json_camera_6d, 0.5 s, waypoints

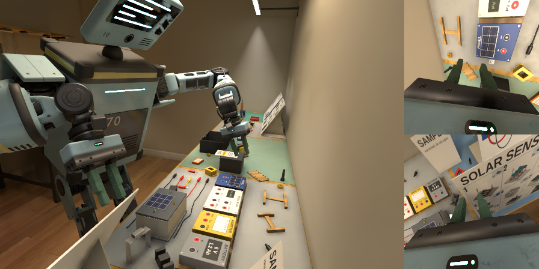R -183 125 466, 40 91 -9, -55 16 -82, 27. L 167 76 975, 30 94 15, -83 18 54, 40. Base. Camera 505, 5 -96 -29
{"right": {"position": [-0.183, 0.125, 0.466], "rotation": [0.730, -0.377, -0.570, -0.553, 0.165, -0.817], "gripper": 0.027}, "left": {"position": [0.167, 0.076, 0.975], "rotation": [-0.476, 0.287, -0.831, -0.825, 0.180, 0.535], "gripper": 0.040}, "base": [0.000, 0.000, 0.000]}

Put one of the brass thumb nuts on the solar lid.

{"right": {"position": [-0.183, 0.126, 0.466], "rotation": [0.731, -0.375, -0.570, -0.553, 0.164, -0.817], "gripper": 0.027}, "left": {"position": [0.226, 0.056, 1.024], "rotation": [-0.509, 0.303, -0.806, -0.780, 0.234, 0.580], "gripper": 0.040}, "base": [0.000, 0.000, 0.000]}
